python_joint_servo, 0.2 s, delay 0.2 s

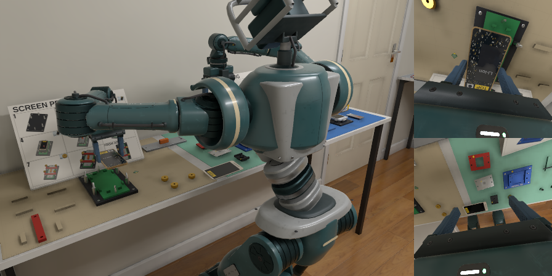R joints 107 26 -86 101 -73 98 -103, 411 -65 244, 0 0 -100, 0 -100 0, 110. L joints 102 69 -107 101 -86 84 31, 442 376 106, -1 0 -100, 0 100 0, 70. Torso joints 346. Base. Camera -566 660 564, 77 -52 -37, -57 -82 -2
right.servo_j([1.862, 0.461, -1.503, 1.768, -1.273, 1.709, -1.805])
right.gripper.move(0.110)
left.servo_j([1.785, 1.205, -1.861, 1.758, -1.509, 1.473, 0.541])
left.gripper.move(0.070)
torso.move(0.346)
base.move(0.000, 0.000, 0.000)

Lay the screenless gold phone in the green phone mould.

right.servo_j([1.863, 0.461, -1.503, 1.768, -1.272, 1.710, -1.804])
left.servo_j([1.708, 1.258, -1.883, 1.738, -1.559, 1.392, 0.476])
left.gripper.move(0.065)
